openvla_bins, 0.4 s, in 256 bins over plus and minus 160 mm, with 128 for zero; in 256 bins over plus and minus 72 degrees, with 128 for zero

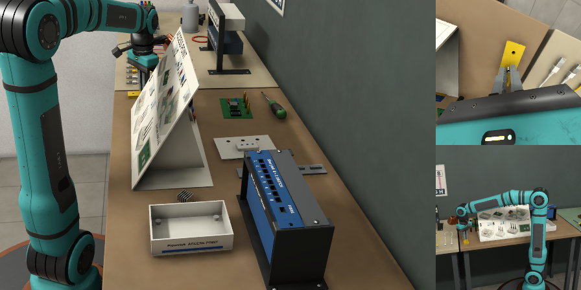R -241 -186 1530, -5 86 51, -67 -41 62, 10. Base. Camera 660, 5 -86 -51

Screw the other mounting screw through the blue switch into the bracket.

129 114 119 128 128 128 0 128 128 128
